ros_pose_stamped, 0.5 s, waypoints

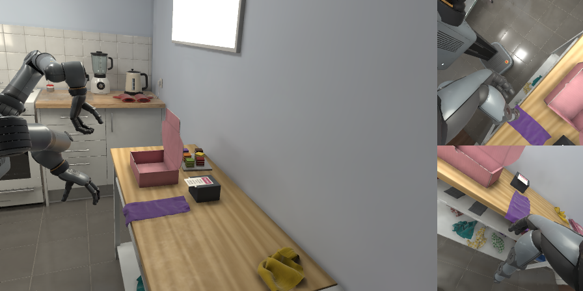R 406 -3 863, -3 4 -100, 100 7 -3, 96, tips 17 -10 123, 28 100 125, 6 105 125, -18 102 121. L 443 147 1111, 70 0 -71, 71 -2 70, 34, tips 17 -21 124, 26 -71 125, 6 -72 125, -15 -72 121. Base. Camera 672 -1138 1478, 21 92 -32, 98 -19 9
right_pose: {position: {x: 0.4060, y: -0.0031, z: 0.8632}, orientation: {x: -0.681, y: -0.732, z: -0.004, w: 0.025}}
right_gripper: {position: 0.0956}
right_thumb: {thumb_x: 0.0166, thumb_y: -0.0096, thumb_z: 0.1229}
right_index: {index_x: 0.0284, index_y: 0.0999, index_z: 0.1252}
right_middle: {middle_x: 0.0056, middle_y: 0.1051, middle_z: 0.1248}
right_ring: {ring_x: -0.0175, ring_y: 0.1021, ring_z: 0.1214}
left_pose: {position: {x: 0.4426, y: 0.1465, z: 1.1112}, orientation: {x: 0.659, y: 0.649, z: 0.271, w: 0.266}}
left_gripper: {position: 0.0337}
left_thumb: {thumb_x: 0.0168, thumb_y: -0.0214, thumb_z: 0.1238}
left_index: {index_x: 0.0257, index_y: -0.0712, index_z: 0.1248}
left_middle: {middle_x: 0.0056, middle_y: -0.0720, middle_z: 0.1247}
left_ring: {ring_x: -0.0148, ring_y: -0.0723, ring_z: 0.1212}
base: {forward: 0.0000, left: 0.0000, turn_left: 0.000}

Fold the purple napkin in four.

right_pose: {position: {x: 0.4267, y: -0.0332, z: 0.8660}, orientation: {x: -0.798, y: -0.598, z: 0.002, w: 0.066}}
right_gripper: {position: 0.0766}
right_thumb: {thumb_x: 0.0168, thumb_y: 0.0070, thumb_z: 0.1260}
right_index: {index_x: 0.0273, index_y: 0.0895, index_z: 0.1259}
right_middle: {middle_x: 0.0056, middle_y: 0.0967, middle_z: 0.1247}
right_ring: {ring_x: -0.0174, ring_y: 0.0965, ring_z: 0.1213}
left_pose: {position: {x: 0.4475, y: 0.1372, z: 1.0959}, orientation: {x: 0.655, y: 0.644, z: 0.281, w: 0.278}}
left_gripper: {position: 0.0340}
left_thumb: {thumb_x: 0.0168, thumb_y: -0.0211, thumb_z: 0.1238}
left_index: {index_x: 0.0259, index_y: -0.0716, index_z: 0.1248}
left_middle: {middle_x: 0.0056, middle_y: -0.0726, middle_z: 0.1247}
left_ring: {ring_x: -0.0149, ring_y: -0.0728, ring_z: 0.1212}
base: {forward: 0.0001, left: 0.0000, turn_left: 0.000}
